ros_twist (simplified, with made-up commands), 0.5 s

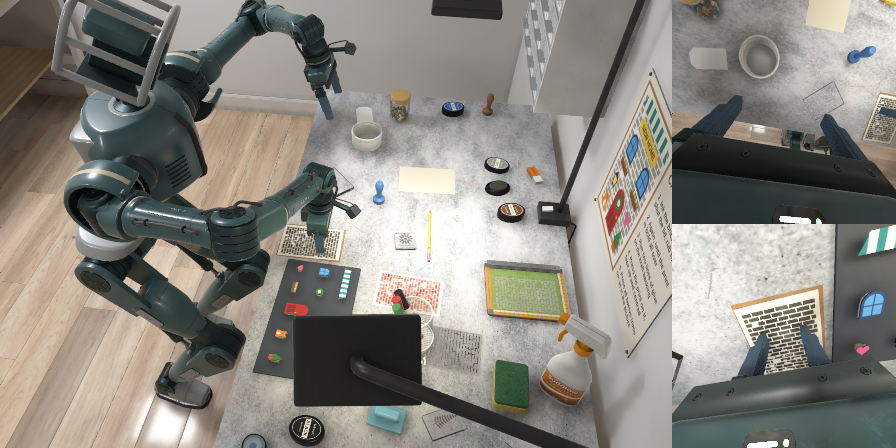R 444 -30 13, 0 0 -100, 3 -100 0, 44. L 413 312 184, 27 0 -96, 0 -100 0, 110. Base. Camera 663 -948 1086, -13 67 -73, 98 18 -2

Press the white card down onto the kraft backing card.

right_twist: {linear: {x: -0.017, y: -0.001, z: 0.025}, angular: {x: 0.00, y: 0.00, z: 0.00}}
right_gripper: {position: 0.044}
left_twist: {linear: {x: 0.000, y: 0.000, z: 0.000}, angular: {x: 0.00, y: 0.00, z: 0.00}}
left_gripper: {position: 0.110}
cmd_vel: {linear: {x: 0.000, y: 0.000}, angular: {z: 0.000}}
